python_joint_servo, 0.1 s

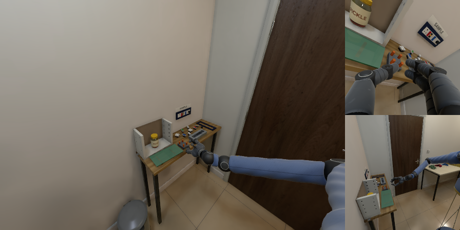R joints 49 69 -79 118 16 -45 128, 848 -386 107, 94 3 -33, 22 -80 55, 14, tips 0 -20 175, 15 16 177, -15 16 177. Torso joints 705. Base. Camera 143 -34 735, 88 -25 -42, -27 -96 0
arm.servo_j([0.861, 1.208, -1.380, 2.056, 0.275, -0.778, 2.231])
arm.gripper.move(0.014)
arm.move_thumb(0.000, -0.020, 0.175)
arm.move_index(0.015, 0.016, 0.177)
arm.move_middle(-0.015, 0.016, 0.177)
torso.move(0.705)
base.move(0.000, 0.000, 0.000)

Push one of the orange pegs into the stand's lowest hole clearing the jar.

arm.servo_j([0.925, 1.080, -1.291, 1.972, -0.041, -0.966, 2.577])
arm.gripper.move(0.018)
arm.move_thumb(0.000, -0.022, 0.176)
arm.move_index(0.015, 0.020, 0.178)
arm.move_middle(-0.015, 0.020, 0.178)
